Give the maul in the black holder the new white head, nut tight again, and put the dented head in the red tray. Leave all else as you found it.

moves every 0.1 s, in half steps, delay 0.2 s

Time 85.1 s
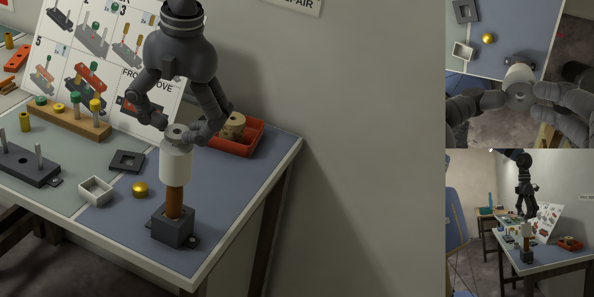C537 R491632430500600500595500468030t500472658i515525660m485525661e457517325

R497514501
R497512501t500505499m500495497
hold
hold
Rt500503499i500497499m500496498
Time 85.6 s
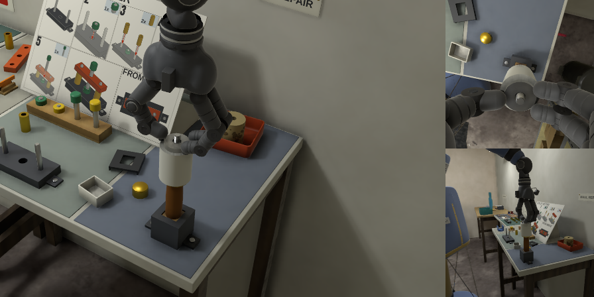C537 R491637430500600501595500468030t500472658i515525660m485525660e459519326

R497500501t500501500i500499500m500499500
R497498501t500499500i500501500m500501500
R496494500t500498500i500502500m500502500
R496482500t500496500i500504500m500504500
R495470507t500496500i500505500m500506500
R491460527e480482526
R485458552498502499500e479482550
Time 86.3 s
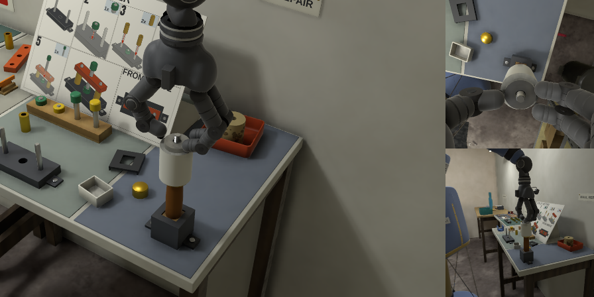C537 R491635430500600501595500468036t500470658i515528660m485527660e459518325

R477472581m500501500e489494573
R472496599500504500500e501508587
R468530593500506500500e514522582
R463556573501508498500
R460580544501508498500
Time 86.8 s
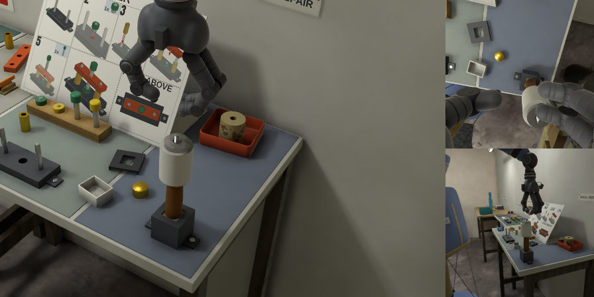C537 R487630447500600500594500465041t500468658i515530660m485531660e455515340

R463594517502510501500
R464602503502512501500
R466602499502512501500
R468596500502510501500e541548517
R474586500500508500500e535542519
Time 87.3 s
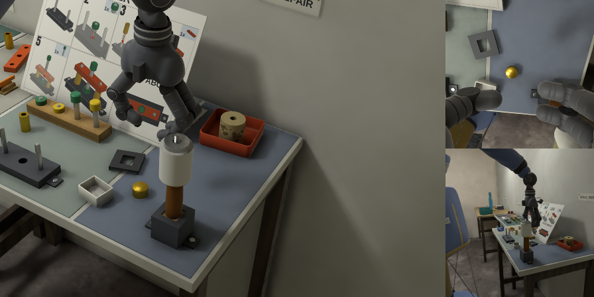C537 R478653455500600499590500457041t500468658i515530660m485531660e463525351

R483570499501508498500e530538517
R489556500501508498500
R496538498500506500500
R498524499500504500500
R498510499
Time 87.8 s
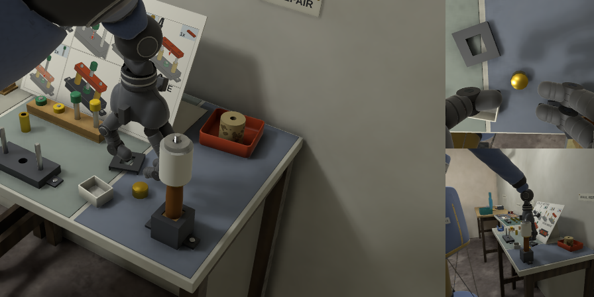C537 R473672455500600500587499450041t500468658i515530660m485531660e471535356

hold
hold
hold
R497506503
R496518505
R496536505
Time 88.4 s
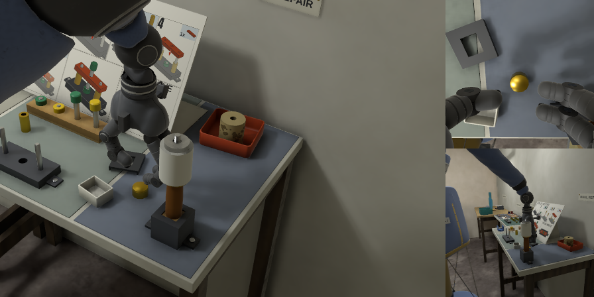C537 R473675455500600500586500449041t500468658i515530660m485531660e473538356

R497546503
R497546501
R497536501
R497524501
R496514500
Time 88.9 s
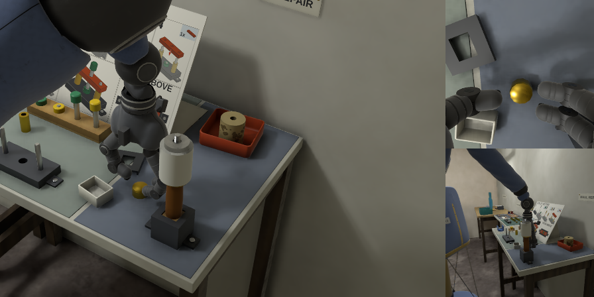C537 R473684455500600499586500449041t500468658i515530660m485531660e476543360

R497506501
R497502501
hold
hold
Rt500505501i500495500m500495500
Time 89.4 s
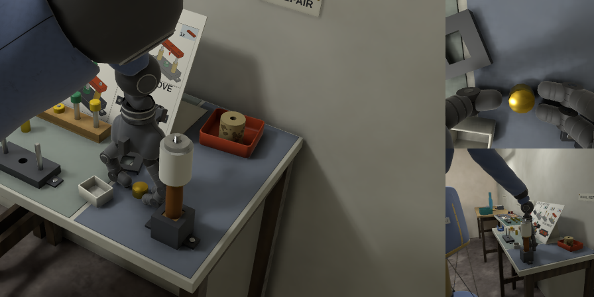C537 R473688456500600500586500449041t500468658i515530660m485531660e478546361

Rt500512501i500488500m500488500
Rt500505498i500496498m500496498
Rt500500499i500497500m500497500
Ri500498499m500499499
Rt500506498i500492498m500492498
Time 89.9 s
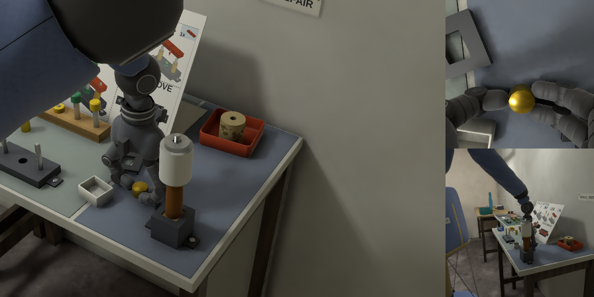C537 R473688456500600500586500449027t500475658i515524660m485524660e478546361

Rt500514493i500486494m500486494
Rt500518491i500484493m500484493
R497494501t500516492
R497484501t500517492i500484493m500484493
R500470500e491484490
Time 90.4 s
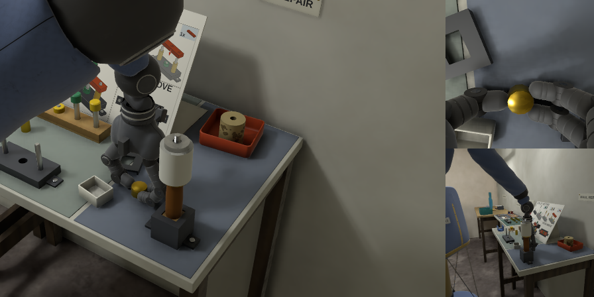C537 R473688455500600500586500449022t500476657i515520659m485521659e478546361

R503444499t500515493i500486493m500485493e484470480
R505420498500498500500t500514493i500487493m500487493e478460474
R513402495500490500500t500513494i500488494m500488494e473450467
R524398490500482500500t500511494i500489494e466448467
R534398486500474500500t500511495m500489495e464448466
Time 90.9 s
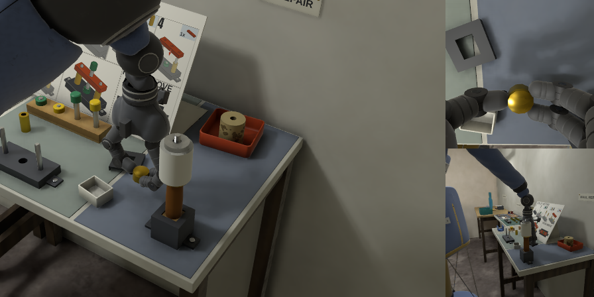C537 R474676455500600500587500450022t500476658i515520660m485520660e474540357

R541400485499470502500i500490495e464452468
R544400482497470501500t500510496m500490495
R543402479498470499500
R536406465498468499500t500509496
R529414451500468500500
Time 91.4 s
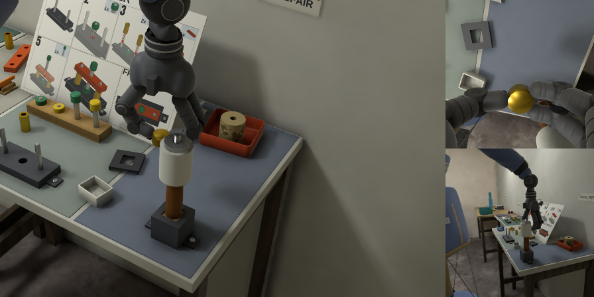C537 R484650451500600500596500473022t500476658i515520660m485520660e465526348

R519430439500472500500
R509446432498474499500
R502462438498478499500
R498472452498484499500
R500488470498488499500
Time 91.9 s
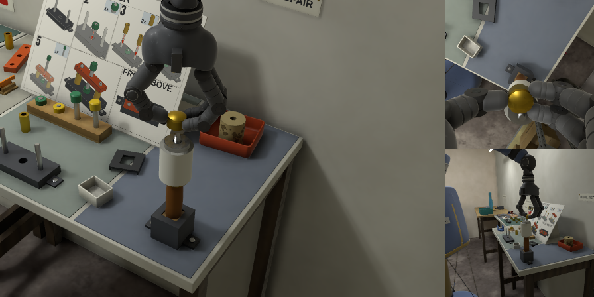C537 R490632436500600500600500499022t500476658i515520660m485520660e455515334

R500502485498492499500
hold
R496500500
hold
hold
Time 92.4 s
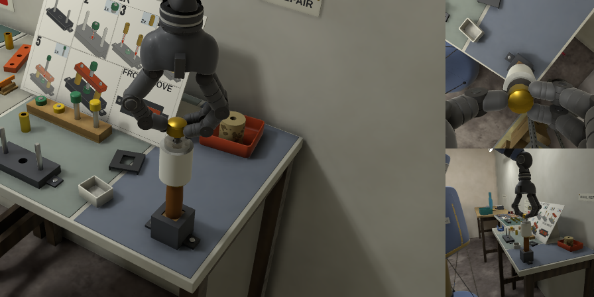C537 R491631430500600500600500507022t500476658i515520660m485520660e453513327

hold
hold
R502502501
R503504499
R503506499
R499504497
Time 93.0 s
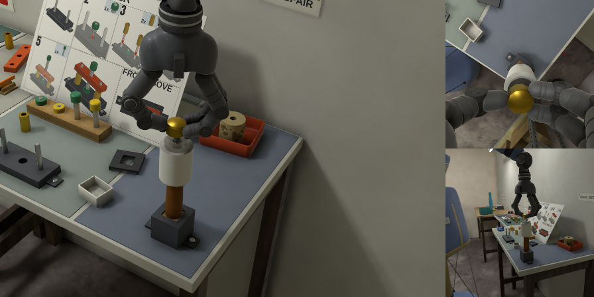C537 R491631430500600500600500507022t500476658i515520660m485520660e453513328

R497502497
R496502498
R497504501
R497508501
R497508501
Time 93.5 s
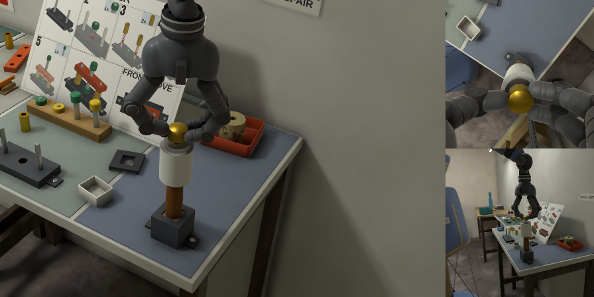C537 R491633429500600500600500507022t500476658i515520660m485520660e454514327

hold
Rt500512495i500490495m500490495
Rm500489495
R496506500499502502500i500489495
R496506500499516502500e508506501
R497506501499536502500t500513495
R497506501499566502500e538532492
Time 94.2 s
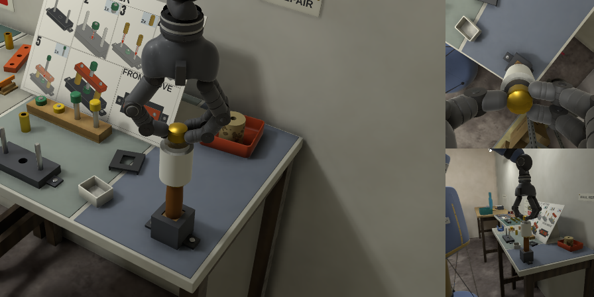C537 R491634430501600500600499506022t500475658i515519659m485520659e454514327

R497506501502590501500
R497506501502604501500
R497506503499606502500
R497506503499606502500e533532499
R497506503501608503500
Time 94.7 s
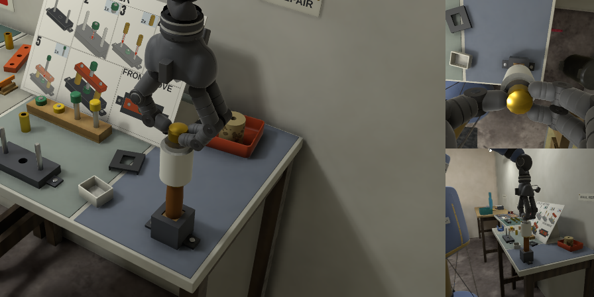C537 R492634430501600501585499448022t500475658i515519659m485520659e460520325

R497506501502606501500e531532493
R500506500502604501500
R499506502502602501500
R499506502502602501500e528530496
R499506502502604501500
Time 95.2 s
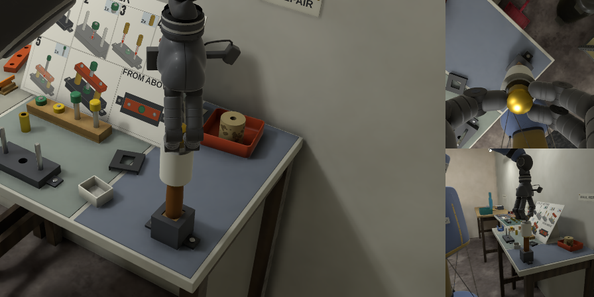C537 R492634430501600500508500400022t500475658i515519659m485520659e467526324

R499506502502602501500
R500506500502602501500e524530495
R500506500500602500500
R500506500501602498500
R500506500501602498500e522528494
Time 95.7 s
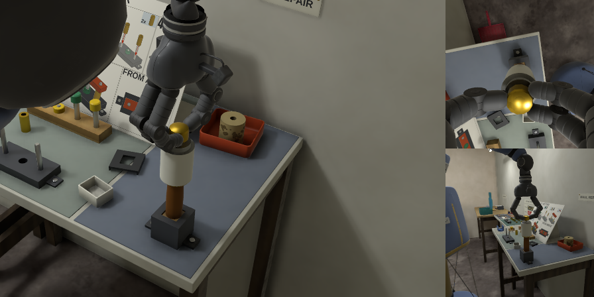C537 R492634430500600500426500432022t500475658i515519659m485520659e472532323

R498506499501602498500
R498506499501602498500e516520494
R498506499501600498500e509510495
R498506499501596498500e508510497
R498506499500594500500e499500497
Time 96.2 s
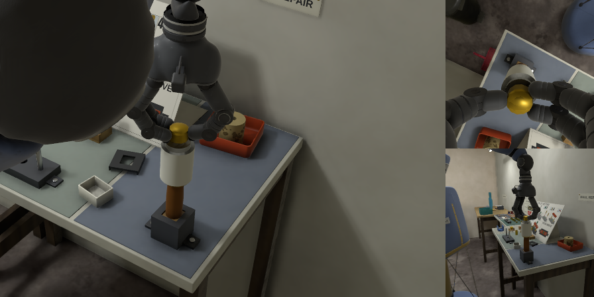C537 R492634430500600500401500516023t500475658i515519659m485520659e476537322

R499506497500594500500e494492500
R498506499499594497500
R498506499499594497500e512514498
R498506499498594499500e504506500
R496506498498596499500e493492501
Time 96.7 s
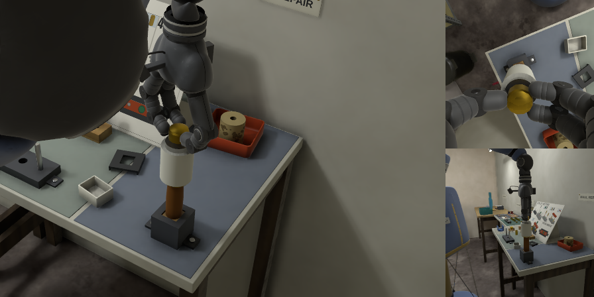C537 R492634430499600500447499585022t500475658i515519659m485520659e475536322

R496506498498600499500e499498502
R496506498498600499500
R496506498500598500500e517522501
R496506500500596500500e503504503
R496506500497572501500e489486506
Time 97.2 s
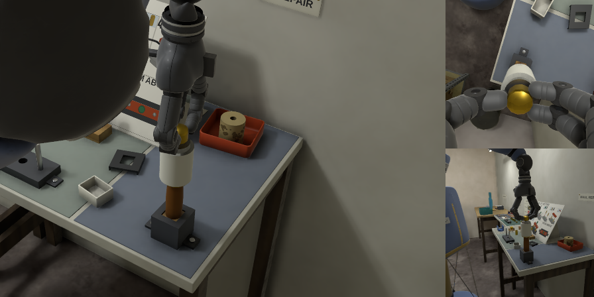C537 R492634430500600501521499598022t500475658i515519659m485520659e476537321

R496506500497536501500
hold
hold
hold
Rt500512494i500490496m500489496
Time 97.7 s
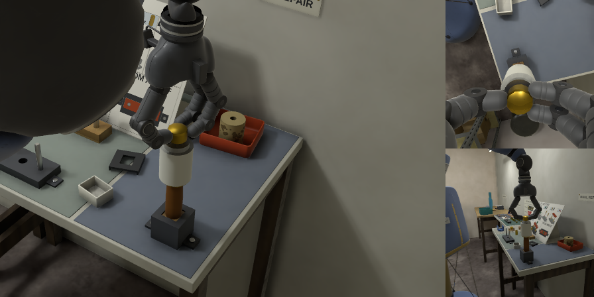C537 R491634430500600501572499570022t500475658i515519659m485520659e474535321

R496506498497498501500t500506497i500495498m500495498e497496503
R496506498497494501500t500499500i500499500m500499500e490486504
R496506498498488499500t500498500i500501500m500501500e482478506
R498504499500476500500t500497500i500503500m500503500
R498500499499448502500t500496500i500504500m500505500e486484503
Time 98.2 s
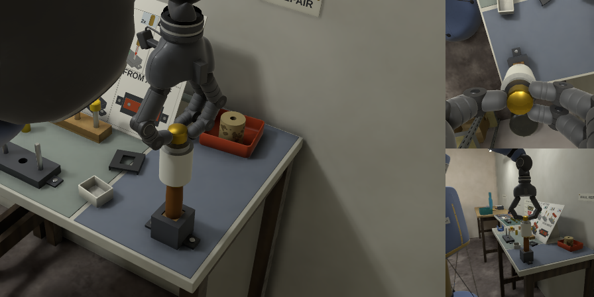C537 R491634430500600500570500572024t500474658i515520659m485520659e473533322

R498498499499418502500i500504500
R497496501500402500500t500499500e482478506
R497496501501400498500
R497494501501402498500i500502500m500501500
R498496499498406499500m500501500
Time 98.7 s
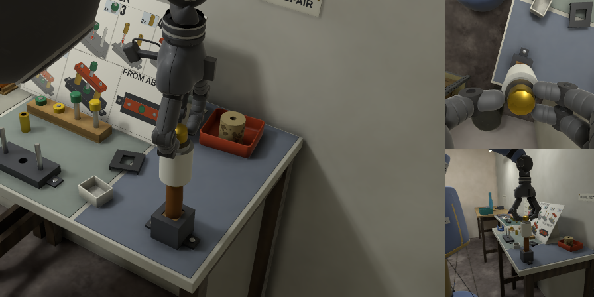C537 R492635429500600500515500599032t500470658i515525660m485525659e468528323

R499496502498408499500t500501501
R499496502500406500500m500501501
R499496502500404500500
R497496501500400500500e481482509
R497496503498396499500
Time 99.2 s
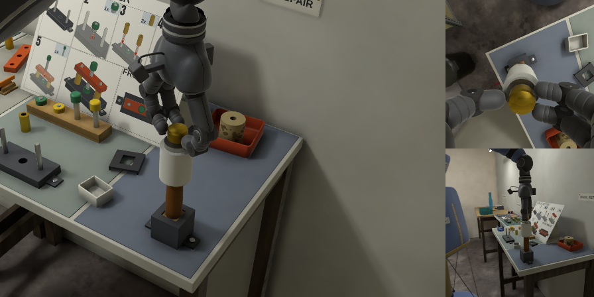C537 R492634429500600500435500576033t500471659i515526660m485526660e464524324

R497496503500394500500e473476513
R498496504500396500500
R497496501500396500500
R497496501501396498500e473476513
R497496503501394498500
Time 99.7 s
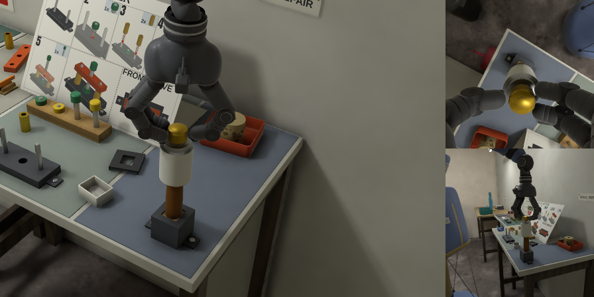C537 R492634430499600500400499502033t500472659i515526660m485527660e458517327

R495494502500394500500e467474517
R497496503500396500500
R497496503500396500500
R497496501501394498500e467476517
R496496500501394498500
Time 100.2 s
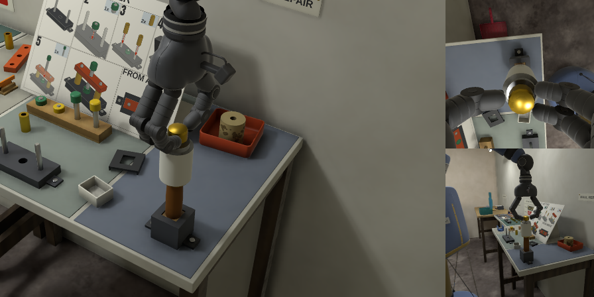C537 R492634430499600500447500415033t500472659i515526660m485527660e449510330

R494496500500394500500
R494496500500396500500e467480521
R496496500500398500500
R496494500500400500500
R496496500500400500500e487494510
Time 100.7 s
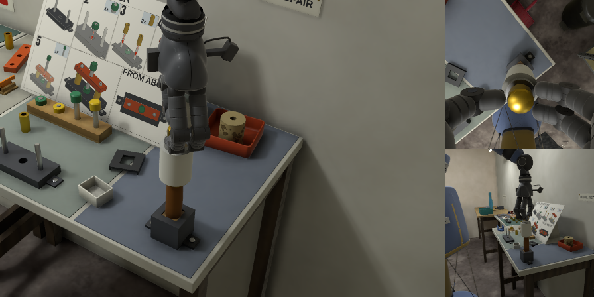C537 R491634430500600500539500408033t500472659i515526660m485527660e440504335

R496496498500400500500e499500502
R498496499500400500500e505504498
R498496499501398498500e505502498
R496496500501418498500e504504500
R496496500498456499500
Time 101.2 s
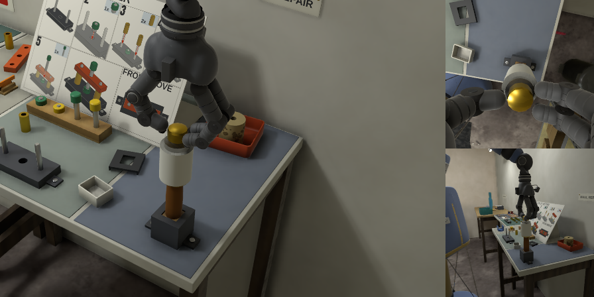C537 R491633430500600500594500465033t500472659i515526660m485527660e435501337

hold
R497498503500498500500
R497498501
hold
R497498501500502500500t500505500i500496501m500495500e514506497
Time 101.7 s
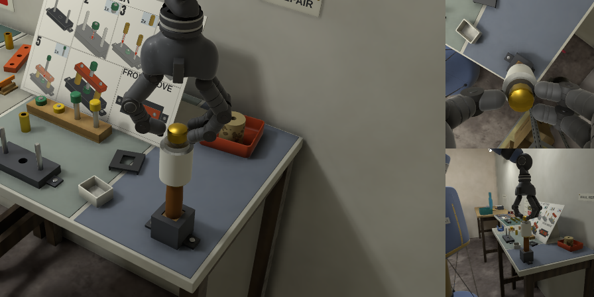C537 R491633430500600500600500503033t500472659i515526660m485527660e434501337

R497498503500504500500e520510493
R497498501500508500500t500505500i500495500m500495500e529516488
R498498499500516500500t500498500i500495500m500495500e537524483
R497498501500536500500t500504497i500495497m500495497e562540471
R497498501500568500500t500512493i500491495m500490494e573548470
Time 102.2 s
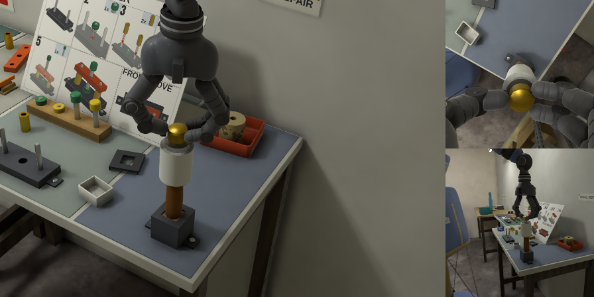C537 R491633430500600500600500500025t500475659i515523660m485523661e437503335

R497498501500594500500t500519490i500487493m500486492
R497498503500604500500t500516491i500488494m500488494
R496498505498606499500t500517492i500486494m500486494
R497498503500606500500t500516492
R499498502500604500500t500515493i500487494m500487494e534530492
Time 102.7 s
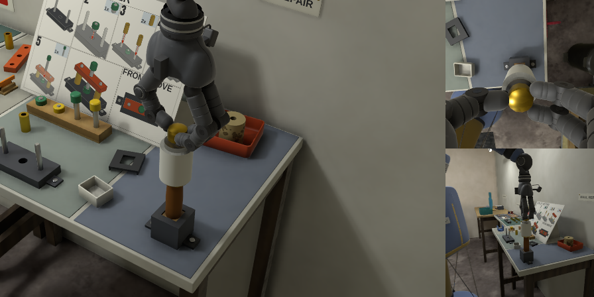C537 R491633430500600500575500433022t500477658i515521660m485521660e451512328

R500500500500604500500t500513493i500488494m500487494
R498500504500606500500t500512494m500488495e531528493
R499500502502606501500i500489495m500489495
R500500500502606501500t500511495
R500500500500604500500i500490495e529528493
